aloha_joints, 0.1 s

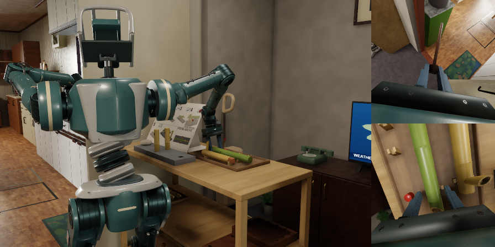R joints 2 111 -41 99 -78 60 -14, 253 -593 39, -19 -10 -98, -20 98 -6, 57. L joints 115 22 -109 88 -102 99 -67, 560 180 250, 37 51 -78, 80 -60 -1, 20. Torso joints 354. Base. Camera -1180 229 433, 90 -41 -15, -41 -91 -1
[2.000, 0.376, -1.904, 1.536, -1.784, 1.726, -1.166, 0.19, 0.027, 1.943, -0.721, 1.721, -1.357, 1.055, -0.241, 0.52, 0.354, 0.000, 0.000, 0.000]

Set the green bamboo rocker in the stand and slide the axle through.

[2.000, 0.376, -1.904, 1.536, -1.784, 1.726, -1.166, 0.00, 0.017, 1.926, -0.731, 1.716, -1.373, 1.034, -0.235, 0.52, 0.354, 0.000, 0.000, 0.000]
